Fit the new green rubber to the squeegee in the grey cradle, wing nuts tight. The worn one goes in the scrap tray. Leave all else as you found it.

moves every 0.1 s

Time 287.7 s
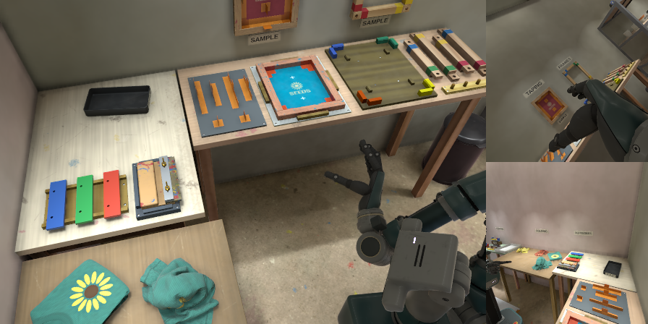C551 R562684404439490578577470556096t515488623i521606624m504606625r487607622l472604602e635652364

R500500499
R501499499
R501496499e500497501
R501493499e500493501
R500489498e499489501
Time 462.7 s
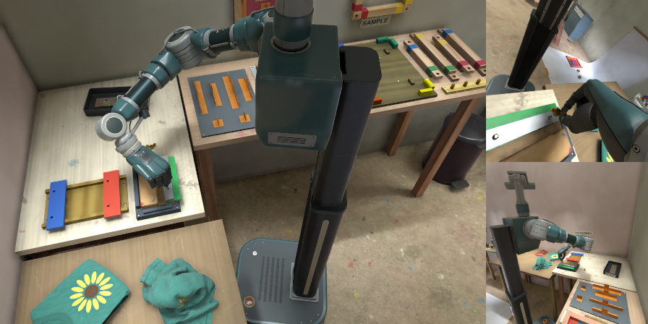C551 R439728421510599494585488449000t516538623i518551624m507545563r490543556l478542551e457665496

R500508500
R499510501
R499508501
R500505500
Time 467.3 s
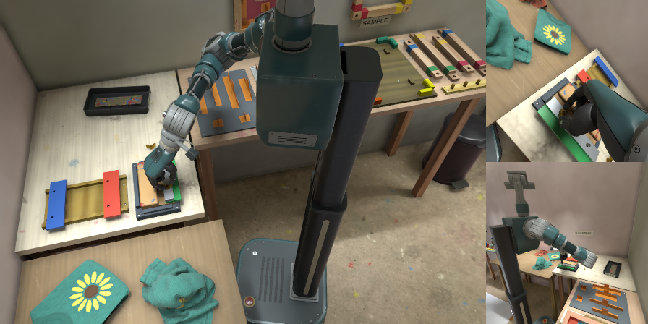C551 R440734424511599505411512455007t515532624i515563625m506544574r490540566l479539560e481681513

R500500500501531498500
R500500500501513500500
R500500500t501500500
R501500499501500500500
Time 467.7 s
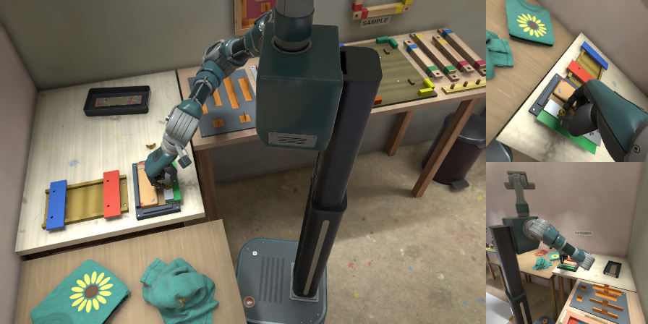C551 R440734424513599503405513473006t515532624i515562625m506544574r490540566l479539560e481685509

hold
hold
R501490499500492500500
R501481499500481500500
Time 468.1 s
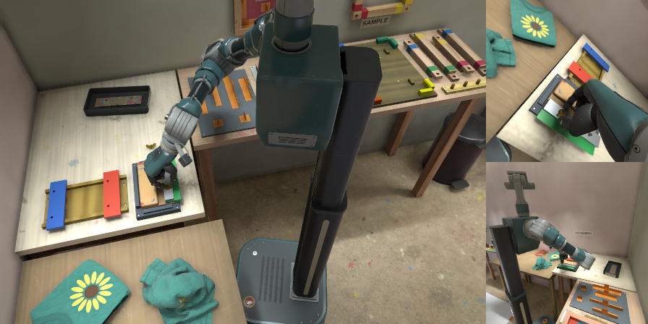C551 R440731424513599505407514467007t515532624i515562625m506544574r490540566l479539560e481684509

R501482499500464500500
R502492498500451500500
R502497497500444501500
R502498497500443501500e478462508
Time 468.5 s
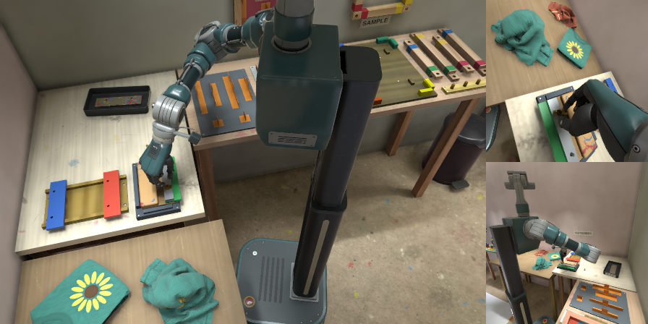C551 R440728424507599512448514416007t515532624i515562625m506544574r490540566l479539560e476673516

R501498497500444500500
R501499498499445500500
R502500498499445500500
R503500499500444500500
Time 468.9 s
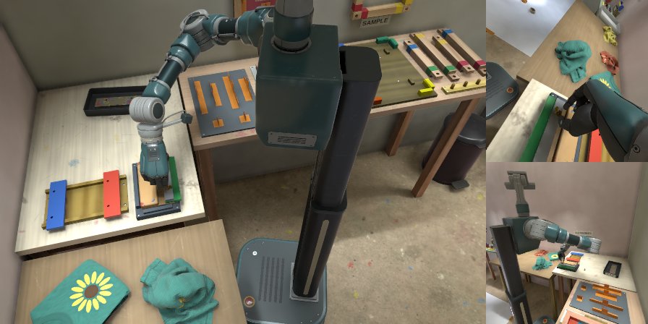C551 R440728424498599514512514402007t515532624i515562625m506544574r490540566l479539560e467662514

R502500499500443500500
R502500499500442500500
R502500500500441500500e477494467
R502500500500440501500
